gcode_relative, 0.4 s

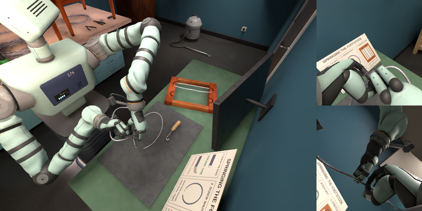R 482 -31 335, 91 -16 -39, 42 16 89, 0, tips 15 35 91, 17 43 91, 5 37 59. L 482 -7 322, -27 -34 -90, -96 20 21, 0, tips 15 -31 90, 16 -47 92, 5 -38 53. Base. Camera 725 -188 834, -37 54 -76, 82 57 1

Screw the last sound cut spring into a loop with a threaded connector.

T1 M100 (thumb) 0.5 2.8 -2.5
T1 M100 (index) 0.3 -1.6 -2.1
T1 M100 (middle) 0.0 0.0 -1.1
T2 G91 G1 X0.0 Y0.0 Z0.0 A0.0 B0.0 C0.0 S9.4
T2 M100 (thumb) -0.1 5.2 0.8
T2 M100 (index) -1.4 -10.1 -0.2
T2 M100 (middle) 0.0 0.4 6.5
